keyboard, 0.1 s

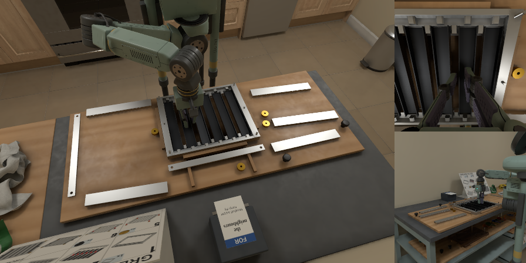R -33 626 464, -1 100 1, -97 0 -23, 18. Base. Camera 1556, -1 84 55, 100 1 0

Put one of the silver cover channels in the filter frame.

> a5 r13 s6 e2 z23
